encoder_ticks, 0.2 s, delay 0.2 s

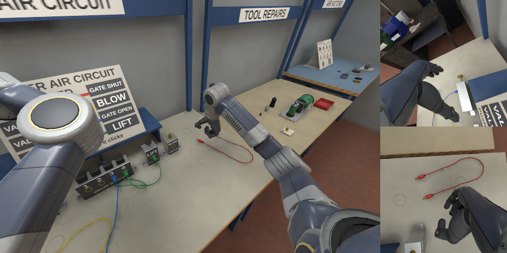R joints 31 69 -54 73 47 -103 133, 625 -208 142, 38 53 -76, -9 -79 -60, 14, tips 17 27 106, 17 68 108, 7 44 74, -10 40 66, -22 39 60. L joints -13 109 76 58 47 98 -111, 488 448 333, 7 -1 -100, 58 -81 5, 96, tips 15 12 123, 21 -106 124, 4 -106 125, -13 -107 122, -28 -104 102. Torso joints 589. Base. Camera 118 -22 602, 75 -20 -63, -25 -97 0
2396,2835,1428,2875,2582,880,3556,14,17,27,106,17,68,108,7,44,74,-10,40,66,-22,39,60,1897,3286,2917,2708,2588,3164,788,96,15,12,123,21,-106,124,4,-106,125,-13,-107,122,-28,-104,102,589,0,0,2048

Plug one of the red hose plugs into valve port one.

2395,2854,1373,2846,2551,917,3407,14,17,27,106,17,68,107,7,44,73,-10,40,66,-21,39,59,1897,3285,2917,2708,2588,3164,788,96,15,12,123,21,-106,124,4,-106,125,-13,-107,122,-28,-104,102,589,0,0,2048
